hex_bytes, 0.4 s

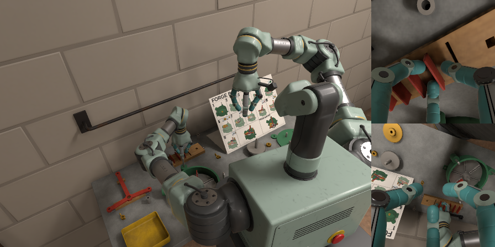R 166 487 721, 0 100 0, -95 0 -32, 31, tips 0 -24 147, 20 12 147, -20 12 147. L -99 840 897, -4 100 5, 86 1 52, 25, tips 0 20 146, 18 -10 146, -18 -10 147. Base. Camera 876, -6 59 81, 100 10 0

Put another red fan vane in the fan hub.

800800800800800800C61800800800800800800800800800800800800800800800EDB8007B98007BF8208018528317F5800800800
